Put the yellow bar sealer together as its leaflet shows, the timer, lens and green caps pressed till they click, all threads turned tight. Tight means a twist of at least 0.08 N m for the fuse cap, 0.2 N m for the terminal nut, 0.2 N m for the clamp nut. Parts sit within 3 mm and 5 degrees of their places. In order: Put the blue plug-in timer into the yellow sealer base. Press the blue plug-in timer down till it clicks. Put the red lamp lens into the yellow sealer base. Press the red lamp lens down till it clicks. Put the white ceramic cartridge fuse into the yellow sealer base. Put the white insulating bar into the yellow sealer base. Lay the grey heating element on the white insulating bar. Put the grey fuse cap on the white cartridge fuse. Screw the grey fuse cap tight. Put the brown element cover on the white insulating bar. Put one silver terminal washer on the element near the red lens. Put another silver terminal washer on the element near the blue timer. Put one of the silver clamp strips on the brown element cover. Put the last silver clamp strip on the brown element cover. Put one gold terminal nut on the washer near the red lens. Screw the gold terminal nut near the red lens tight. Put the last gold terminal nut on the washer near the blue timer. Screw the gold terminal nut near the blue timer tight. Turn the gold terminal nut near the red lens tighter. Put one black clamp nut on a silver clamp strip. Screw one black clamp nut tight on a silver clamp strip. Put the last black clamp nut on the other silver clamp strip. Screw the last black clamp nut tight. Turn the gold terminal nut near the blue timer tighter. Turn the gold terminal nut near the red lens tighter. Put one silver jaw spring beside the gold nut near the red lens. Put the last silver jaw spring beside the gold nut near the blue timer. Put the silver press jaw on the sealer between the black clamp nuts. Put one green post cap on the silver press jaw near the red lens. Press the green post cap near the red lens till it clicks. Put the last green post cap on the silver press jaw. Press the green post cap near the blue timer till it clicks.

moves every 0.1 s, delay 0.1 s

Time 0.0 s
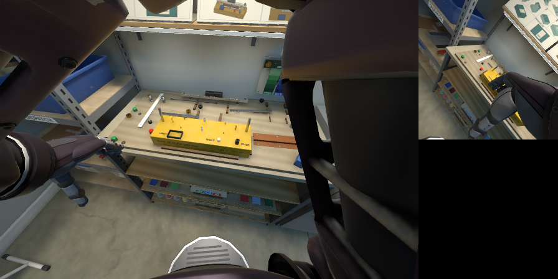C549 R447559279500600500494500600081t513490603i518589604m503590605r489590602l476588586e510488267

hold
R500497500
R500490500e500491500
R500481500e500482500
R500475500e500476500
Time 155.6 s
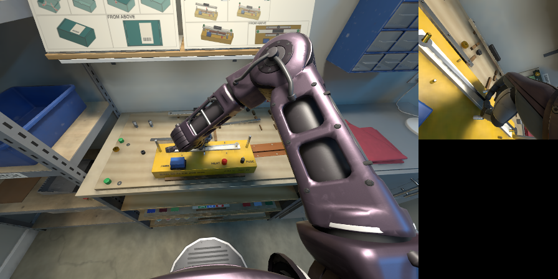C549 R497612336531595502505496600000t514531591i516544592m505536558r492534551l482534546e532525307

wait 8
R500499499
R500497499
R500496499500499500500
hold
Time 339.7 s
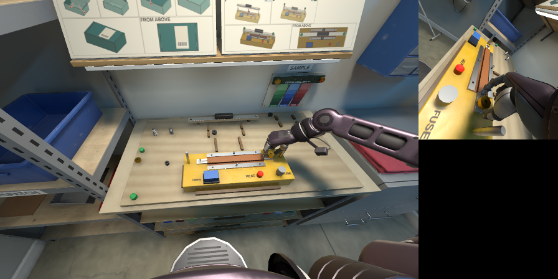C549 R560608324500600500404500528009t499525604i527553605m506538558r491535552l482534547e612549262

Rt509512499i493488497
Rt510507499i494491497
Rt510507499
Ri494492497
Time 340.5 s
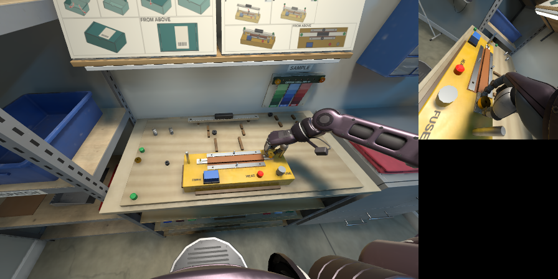C549 R560608324500600500404500528009t506524604i519553606m506538558r491535552l482534547e612549262

Ri495489496
hold
Rt504500499i498501500
Rt502497499i499504500
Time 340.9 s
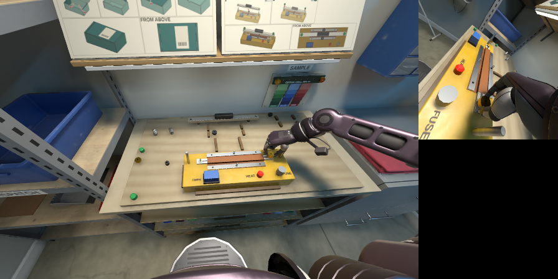C549 R560608324500600500404500528011t514523605i513555605m506538558r491535552l482534547e612549262

Rt501496499i499505500
Rt497497500i503503500
Rt490499500i509500500
Rt486504500i514496500
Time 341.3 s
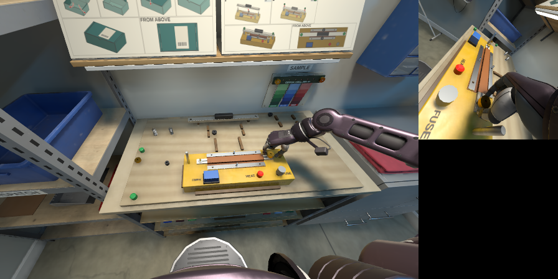C549 R560608324500600500404500528017t511519604i516559606m506538558r491535552l482534547e612549262

Rt486507500i513493500
Rt493508500i506492499
Rt502510499i499490498
Rt508512499i493488497
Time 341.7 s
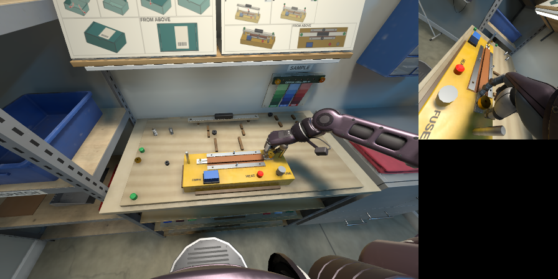C549 R560608324500600500404500528005t499527604i527551605m506538558r491535552l482534547e612549262

Rt511508500
hold
Rt510507499i495492497
Rt510508498i494492497
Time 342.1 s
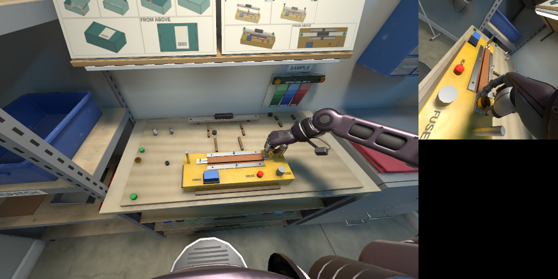C549 R560608324500600500404500528005t502527605i524550605m506538558r491535552l482534547e612549262

Rt511508497i494492496
Rt511509497i493491496
Rt511510497i494490496
Rt511511496i495490496
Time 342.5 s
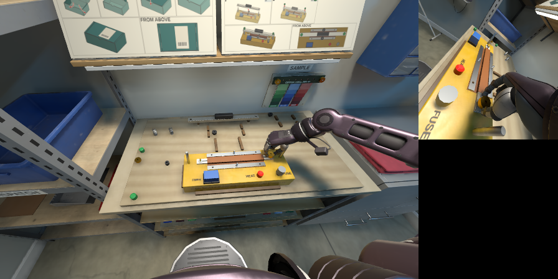C549 R560608324500600500404500528010t508524605i517554606m506538558r491535552l482534547e612549262

hold
Rt505500500i497500500
Rt503498500i498502500
Rt502495500i498504500
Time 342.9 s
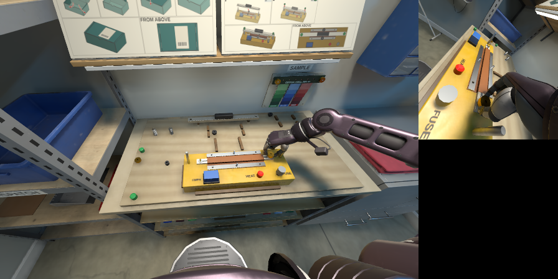C549 R560608324500600500404500528013t514522605i513556606m506538558r491535552l482534547e612549262

Rt499496500i501504500
Rt492498500i506502500
Rt487503500i512498500
Rt485507500i514494500
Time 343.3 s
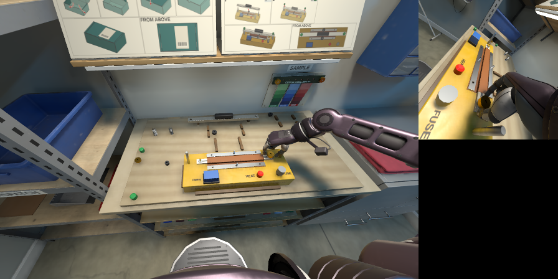C549 R560608324500600500404500528017t508519605i518559606m506538558r491535552l482534547e612549262

Rt490508499i509492499
Rt499509499i502491499
Rt506511499i495489498
Rt509512499i493488497
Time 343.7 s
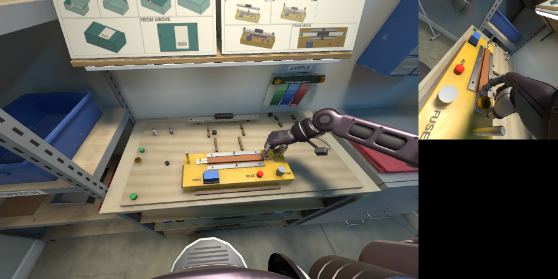C549 R560608324500600500404500528004t500528604i526550605m506538558r491535552l482534547e612549262

Rt510507499i494491497
R499500500i495492497
Rt510507498i494492496
Rt511508498
